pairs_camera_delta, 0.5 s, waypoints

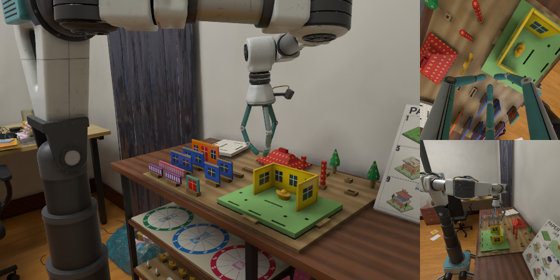R 159 33 1014, 8 96 28, -74 25 -62, 22, tips 0 -17 199, 15 9 200, -15 9 200. Base. Camera 432, -4 -97 -26

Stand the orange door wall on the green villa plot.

position x=-132 y=-47 z=+160 rotation rx=+0.4 ry=+0.3 rz=+0.8 grip=-1 thumb thumb_x=+0 thumb_y=+0 thumb_z=+0 index index_x=+0 index_y=+0 index_z=+0 middle middle_x=+0 middle_y=+0 middle_z=+0 | base forward=+0 left=+0 turn_left=+0.0
